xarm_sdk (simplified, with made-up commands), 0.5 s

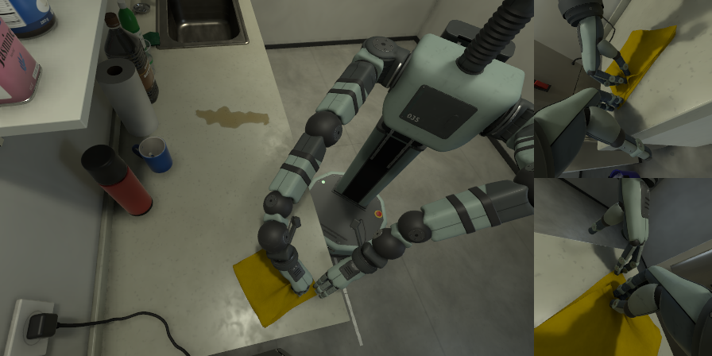R 660 -83 15, 0 2 -100, 23 97 2, 5, tips 12 30 105, 17 47 106, 3 47 106, -10 47 102. L 603 -7 11, 5 3 -100, -90 43 -4, 81, tips 13 10 103, 18 -88 104, 3 -90 105, -11 -90 102. Camera 822 -136 755, -44 -22 -87, -55 83 7
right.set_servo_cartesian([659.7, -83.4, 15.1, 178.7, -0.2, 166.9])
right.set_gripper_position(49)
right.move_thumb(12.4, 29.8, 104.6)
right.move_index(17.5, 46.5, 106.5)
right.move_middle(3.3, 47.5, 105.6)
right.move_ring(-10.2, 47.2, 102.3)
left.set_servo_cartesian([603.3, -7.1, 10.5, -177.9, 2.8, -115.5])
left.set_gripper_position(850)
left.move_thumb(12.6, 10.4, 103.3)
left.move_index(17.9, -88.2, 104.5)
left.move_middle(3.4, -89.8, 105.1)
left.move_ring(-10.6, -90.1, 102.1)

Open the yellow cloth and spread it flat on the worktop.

right.set_servo_cartesian([659.1, -87.5, 13.7, 178.8, -0.3, 166.8])
right.set_gripper_position(2)
right.move_thumb(13.2, 36.5, 104.4)
right.move_index(17.5, 38.5, 104.5)
right.move_middle(3.2, 41.4, 105.1)
right.move_ring(-10.3, 37.6, 102.4)
left.set_servo_cartesian([601.8, -6.8, 7.6, -178.7, 2.8, -115.6])
left.move_thumb(12.6, 10.3, 103.3)
left.move_index(18.0, -88.1, 104.2)
left.move_middle(3.4, -89.5, 105.3)
